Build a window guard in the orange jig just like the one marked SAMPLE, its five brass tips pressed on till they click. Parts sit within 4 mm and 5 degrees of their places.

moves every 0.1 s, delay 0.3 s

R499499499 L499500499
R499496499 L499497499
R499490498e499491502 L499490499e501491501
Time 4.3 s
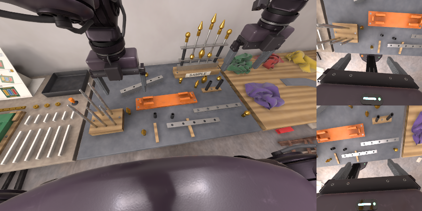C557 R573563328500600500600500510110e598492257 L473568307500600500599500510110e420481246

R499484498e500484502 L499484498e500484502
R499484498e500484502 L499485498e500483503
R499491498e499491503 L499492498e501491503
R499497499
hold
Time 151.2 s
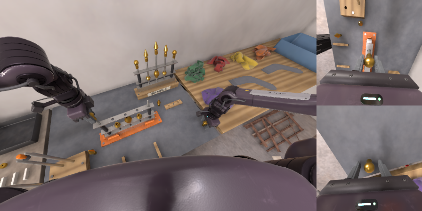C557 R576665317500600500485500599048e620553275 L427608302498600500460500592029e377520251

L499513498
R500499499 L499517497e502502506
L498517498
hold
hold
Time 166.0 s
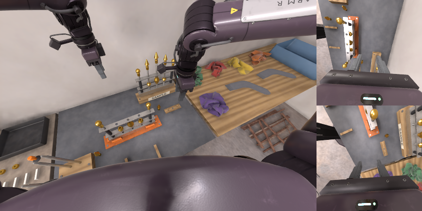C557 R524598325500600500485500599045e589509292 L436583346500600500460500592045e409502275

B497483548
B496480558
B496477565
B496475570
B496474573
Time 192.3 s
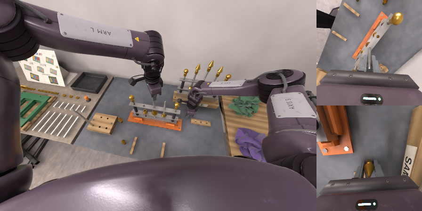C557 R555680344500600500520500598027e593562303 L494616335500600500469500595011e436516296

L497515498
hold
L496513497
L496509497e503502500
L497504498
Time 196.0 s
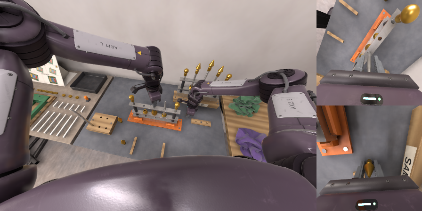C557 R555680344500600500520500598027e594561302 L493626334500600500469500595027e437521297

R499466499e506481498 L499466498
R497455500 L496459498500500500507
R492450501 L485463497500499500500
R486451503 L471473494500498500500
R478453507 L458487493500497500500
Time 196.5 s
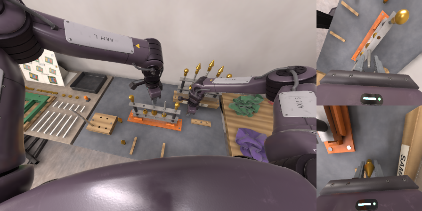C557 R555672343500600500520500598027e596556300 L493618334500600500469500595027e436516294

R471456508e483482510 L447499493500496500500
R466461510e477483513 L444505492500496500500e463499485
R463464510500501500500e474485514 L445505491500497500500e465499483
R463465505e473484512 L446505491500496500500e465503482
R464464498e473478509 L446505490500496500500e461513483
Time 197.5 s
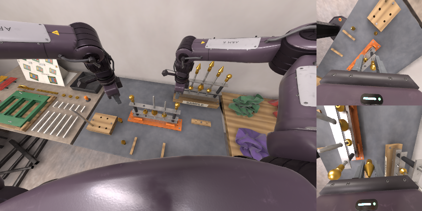C557 R529628349500600500521500598027e584533306 L449609328500600500459500591034e399512275

R480472471e487475492 L447504492500497501500
R485478478e490483495 L447504492500496501500
R490485485e494492498 L447504492500496501500
R496493492 L450504493500496500500e485516481
L453504493500497500500e487519485
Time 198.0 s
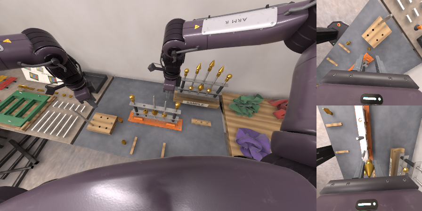C557 R513609334500600500521499598027e577517303 L416612324500600500452500588034e383520261

L463503494500497501500
R502499499 L476501495
L490499497
L498499498
hold
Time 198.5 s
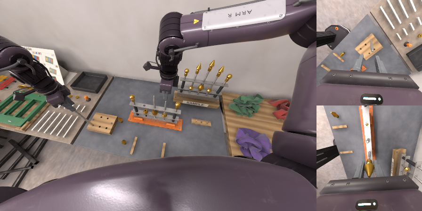C557 R510605331500600500521500598027e576515302 L390615321501600500446500584034e375528250

hold
hold
hold
L503499499
R502499499 L504498499
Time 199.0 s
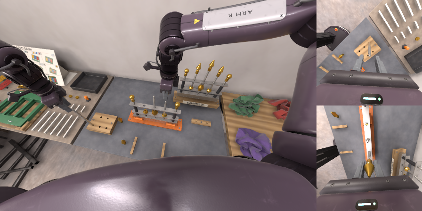C557 R510605331500600500521500598027e576515302 L386615321500600500446500584034e374529250

hold
hold
hold
hold
hold
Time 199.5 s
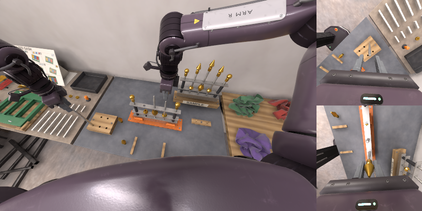C557 R510605331500600500521500598027e576515302 L387615321500600500446500584034e374528250

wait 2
L502499499
R502500498
R502505498 L501506499
R503513499501500501500 L500516500
R503517499 L500525500e499514509
R502516499 L501529500500499500466e497520508
R501513499 L501527499e498517507
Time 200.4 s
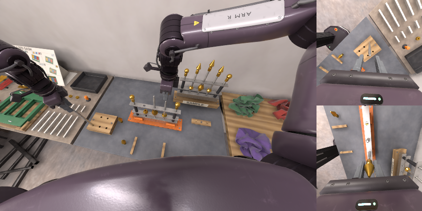C557 R510607331500600500521500598027e576515302 L387618321500600500446500584034e374529250

R501510499 L500520499e500512507
R502509499 L501510498
R502509499 L502502498
R502511498
R502512499 L502499499
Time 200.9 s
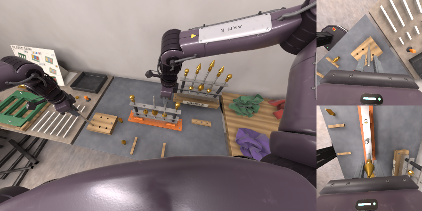C557 R511615331499600501521499598027e577519304 L387631321500600500445500584016e373537253

R502512499
R502515499
R503517498
R504517498
hold
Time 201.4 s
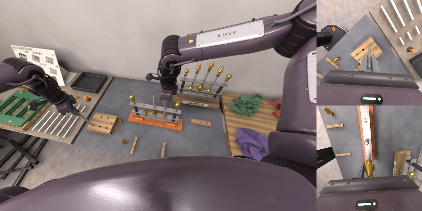C557 R510619332499600501521499598027e576522306 L387632322500600500445500584011e373537254

hold
hold
hold
hold
L501499502
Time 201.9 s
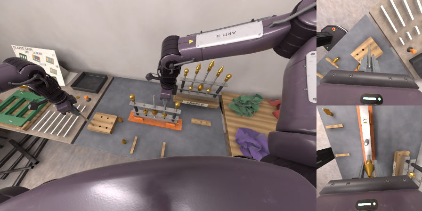C557 R510619333498600502521498598027e576522307 L387632322500600500445500584011e374537255

hold
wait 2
R504510497
R504503497
R504495497e499495498
R503487497e499491497
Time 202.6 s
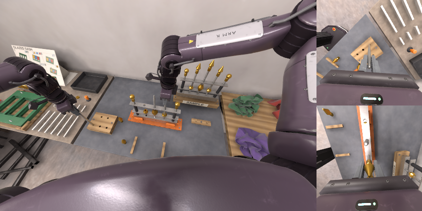C557 R510619333498600502521498598027e576523307 L387632323500600499445500584011e374537256

R501481497e499490496
R500483496
R501489497
hold
hold
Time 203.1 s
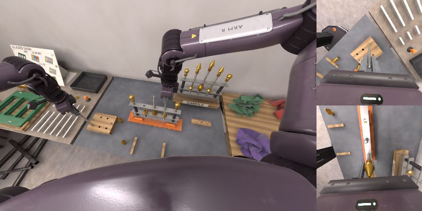C557 R511615331499600501521499598027e577519303 L387631322500600499445501584011e373537253

hold
R501506498
R501512498
R501513498
R501512498499500500516
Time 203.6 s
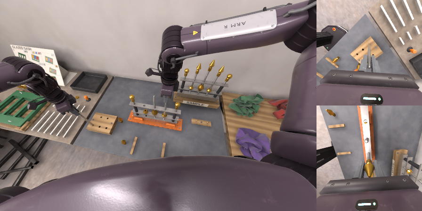C557 R511612331499600502521499598027e577518303 L387631322500600499445501584011e373537253

R501507498
hold
hold
hold
R502500499
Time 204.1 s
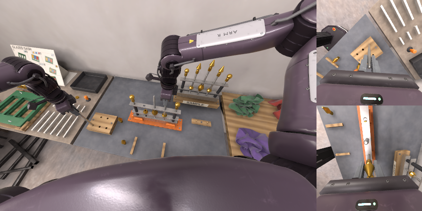C557 R511618331500600502521499598027e576521305 L387631322500600499445500584011e373537253

R502499499 L502497499
R502491499 L502489499
R501480499 L501477499
R501469498 L502464498
R504463497e503482490 L503454498
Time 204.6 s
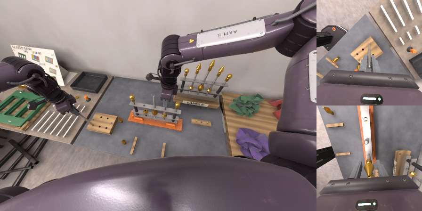C557 R511618331500600501521499598043e576521305 L387631322500600500445500584011e373537253

R517470496e513485487 L508449497e504479500
R532483494e523487483 L515449497e510467500
R544498493e529492481 L527453495e513463500
R550508493e532501482 L537459493e514467501
R547515493e531509486 L545471491e512475503
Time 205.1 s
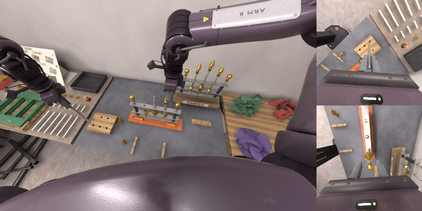C557 R514604330500600501521499598043e581514300 L388612321500600500445500584011e374532250

R539518493499500499500 L549480490e511482507
R524519495e515515498 L551486491e512486512
R509518498 L552489494500501499500e517481514
R502511499 L552491497e523476517
L553490501e525479522
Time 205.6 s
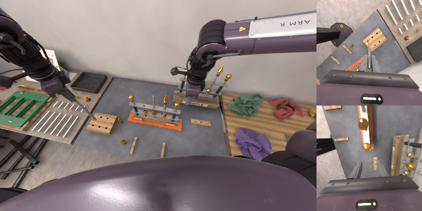C557 R536608327499600500521500598043e597516290 L408593318499600500445500584011e379516250

L554489505500500500500e528483527
L554489510e532485530
L552489516e535487532
L550490521e538490532
L547490524e541492530
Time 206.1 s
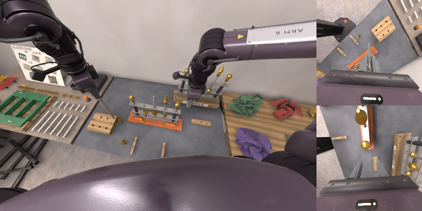C557 R539613326500600500521500598043e599519291 L440587318500600499446500584011e391505259

L546490525e547490525
L544490525e549489519
R500499498 L540491522e547494517
L531492517
L520494511
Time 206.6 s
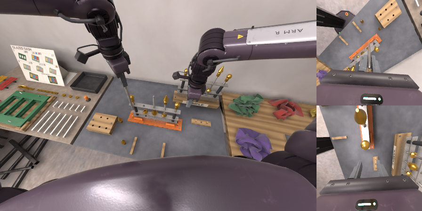C557 R539613326500600500521500598043e599519290 L466582330500600499446501584011e413499274

L508497505
L500499500
hold
hold
hold
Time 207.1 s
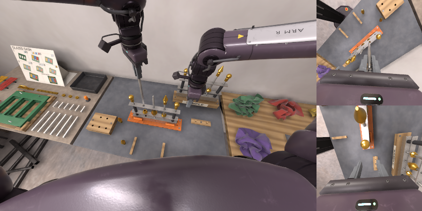C557 R539613326500600500521500598043e598519290 L479579338500600500446500584011e428497279

hold
L499499497
hold
L498499497
hold
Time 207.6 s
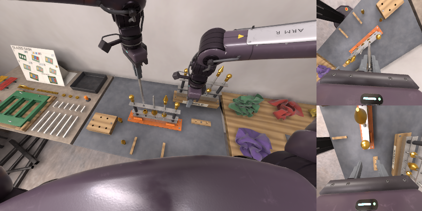C557 R539613326500600500521500598043e599519290 L479579338500600500446500584011e429497280

hold
hold
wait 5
L497507499
L496515500501500499500
L496516500
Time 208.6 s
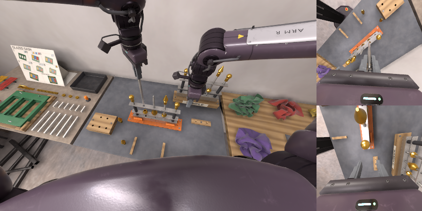C557 R539613326500600500521500598043e599519290 L479579337500600500446500584011e428497279

L497514499
L498514498
L499514498
L500516498
L499518498
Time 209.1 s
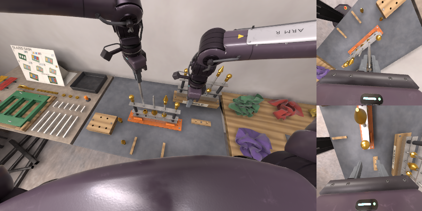C557 R539613326500600500521500598043e599519290 L478585338501600500446500584011e426501282

L499520498
L499519499
L499518498
L499515498
L499509498
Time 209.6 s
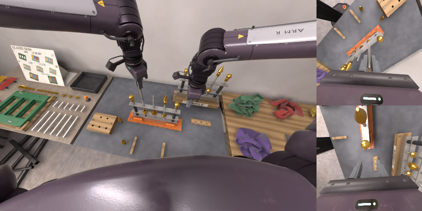C557 R539613326500600500521500598043e599519290 L477596338501600500446500584011e424505285

hold
hold
hold
hold
hold
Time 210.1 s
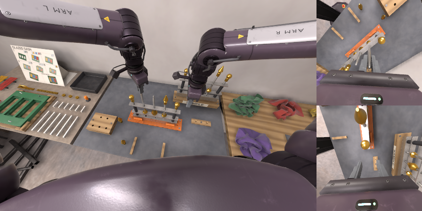C557 R539613326500600500521500598043e599519290 L478603337501600500446500584011e424508287

L498498499
hold
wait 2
L499506498
L499514498
L499519498
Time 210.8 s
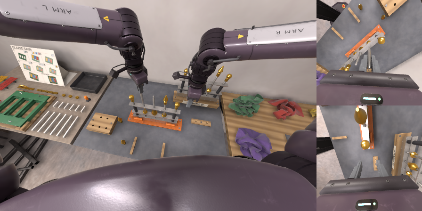C557 R539613326500600500521500598043e599519290 L477603338501600500446500584011e424508287

L499520499
L499520498
L500520498
L500520498
L499520499
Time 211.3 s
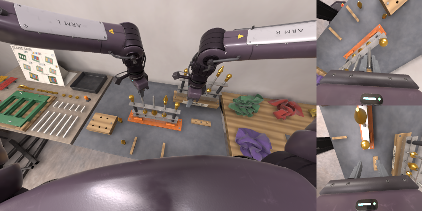C557 R539613326500600500521500598043e599519290 L477612338501600500446500584011e424512290

L499520499
L499519498e505509506
L499515498
L499511498
L500505499
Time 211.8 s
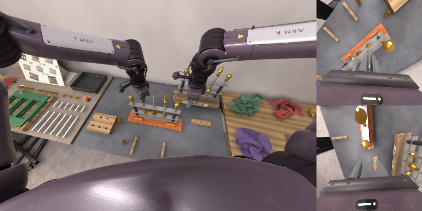C557 R539613326500600500521500598043e599519290 L477623338501600500446500584011e425519294

hold
L499499498501500500500
hold
hold
L499500499500500500516
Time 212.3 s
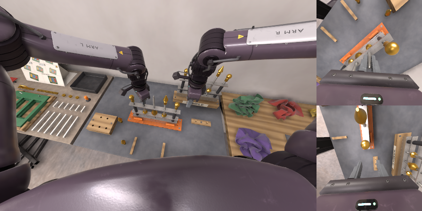C557 R539613326500600500521500598043e599519290 L478629338500600500446500584011e426521295

hold
L499500499
hold
hold
hold
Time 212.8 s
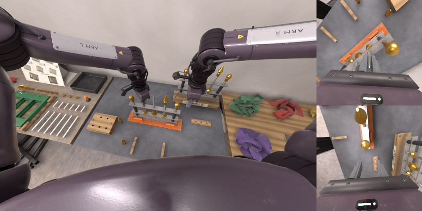C557 R539613326500600500521500598043e599519290 L478629338500600501446500584011e426521295

L499497498
L499489498
L499479498500500500523
L498468497500501500500
L496464492500502500500
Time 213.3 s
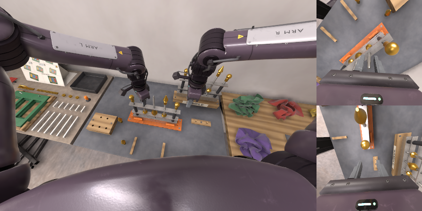C557 R539613326500600500521500598043e599519290 L477628337500600501446500584027e426521295

L489485477500506500500
L482511463500511500500
L478524457500512500500
L478527457500512500500
L477529460499513500500
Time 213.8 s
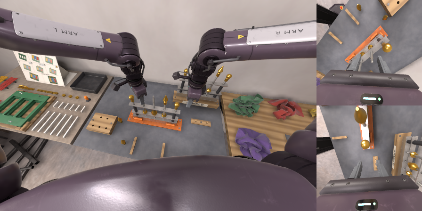C557 R539613326500600500521500598043e599519290 L474617331500600501452499588050e421513290

L475531465499515500500e473521496
L470533476500516500500e467534496
L466536489500516500500e466541495
L464535505500516500500e471543494
L464533517500515501500e476540493
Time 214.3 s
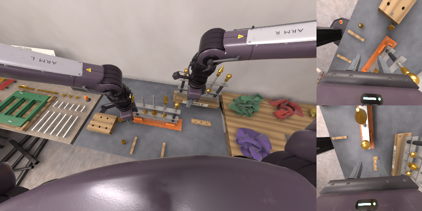C557 R539613326500600500521500598043e599519291 L463631312501600500473500596050e407519286

L466530526500514501500e486536496
L469527531500513500500e492531498
L471524532500512500500e499525502
L474522529501511501500
L480517522501509500500
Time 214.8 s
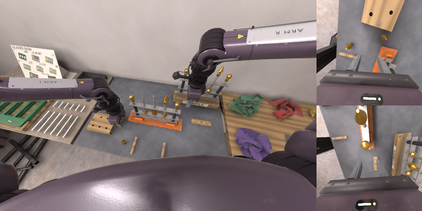C557 R539613326500600500521500598043e600519290 L443652319500600500505500600050e392540283

L487511515501506500500
L494505508501503500500
hold
L500499498
hold
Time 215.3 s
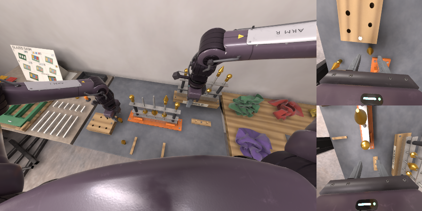C557 R539613326500600500521500598043e599519290 L432661332500600500521500598050e393548284

hold
hold
L501499500
hold
hold
hold
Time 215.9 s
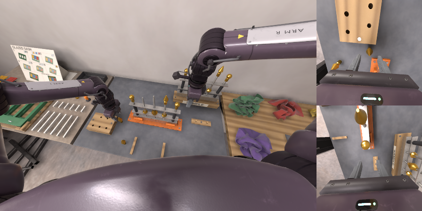C557 R539613326500600500521500598043e599519290 L431662332500600500521500598050e393548284

L500507499
L500516500499500500500
L500523500
L501526500
L500526499
L500523499501500500460
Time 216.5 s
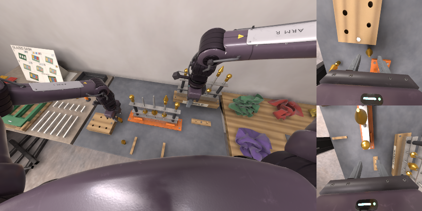C557 R539613326500600500521500598043e599519290 L431665332500600500521500598050e394551286

L500518498501500500460
L500513498500500500460
L500506499
L500502499
hold
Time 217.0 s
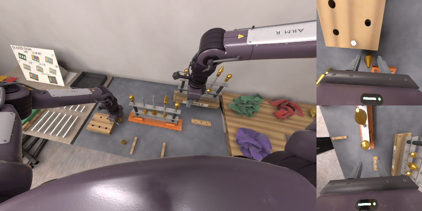C557 R539613326500600500521500598043e599519290 L431678332500600500521500598050e398558288

hold
hold
L500498499500500500460
L500499499500500500472
hold
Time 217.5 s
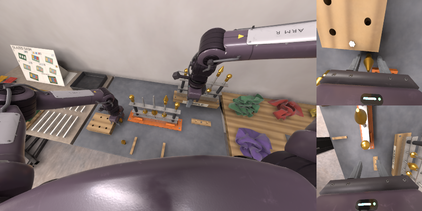C557 R539613326500600500521500598043e599519290 L431680332500600499521501598042e399560288

hold
L500489499
L500477499
L500464499
L501454498
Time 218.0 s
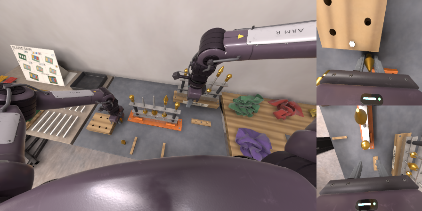C557 R539613326500600500521500598043e599519290 L431680332500600499521501598026e399560288

L502448498
L504447497
L510448494
L517451489
L525457485e503478499
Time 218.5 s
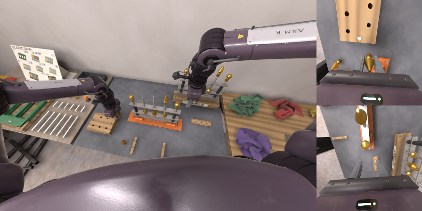C557 R539613326500600500521500598043e599519290 L432660332500600500521500598026e393548284

L531462482
L536465481
L540468484
L542468493e526476514
L541468503e532472515
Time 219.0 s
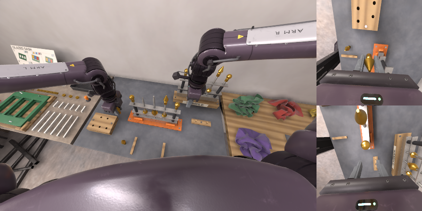C557 R539613326500600500521500598043e599519290 L444634325500600500521500598026e392536281

L538468513e537474515
L536469521e539476513
L532471526e538482512
L528474525e536488511
L521480519e530489507
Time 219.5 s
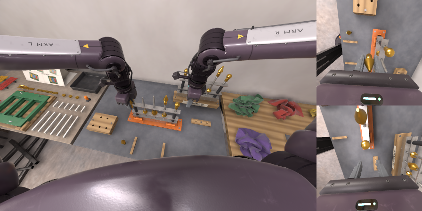C557 R539613326500600500521500598043e599519290 L466616326500600499521501598026e405524288

L514486512e524488502
L506492506e514493501
Le506498501
hold
hold
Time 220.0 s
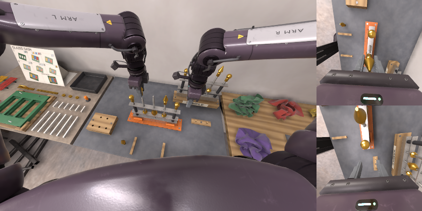C557 R539613326500600500521500598043e599519290 L478605337500600499521501598026e422515291

hold
hold
hold
L498500497
hold
hold
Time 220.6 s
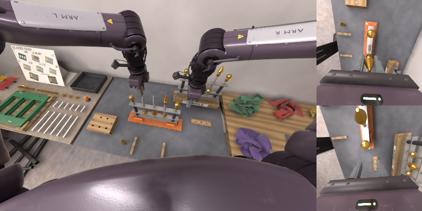C557 R539613326500600500521500598043e599519290 L478605337500600499521501598026e423514291

hold
hold
hold
hold
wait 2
L499507500502501500500
